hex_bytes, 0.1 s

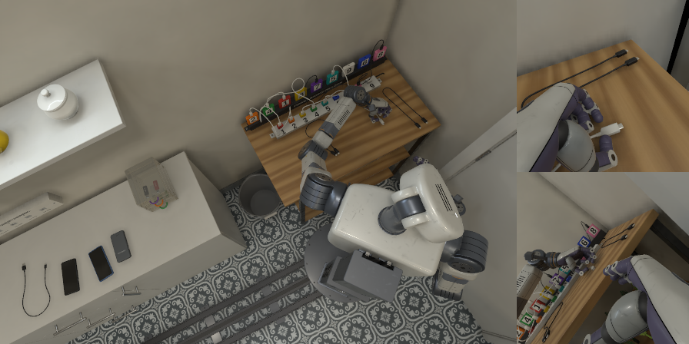R 484 1415 454, -92 -2 40, 40 -1 92, 96, tips 15 -12 123, 21 106 124, 4 106 125, -13 107 122, -28 104 102. L 381 1430 712, 19 90 -40, -90 0 -43, 10, tips 18 -30 106, 18 -65 108, 6 -43 74, -10 -40 66, -22 -39 59. Base. Camera 2256, -13 94 32, 99 13 0

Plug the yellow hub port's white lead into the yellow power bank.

8008008008008008000008008008008008008008008008008008008008008008007F5805830800800800E65800800800800800800800800800800800800800800800800800800
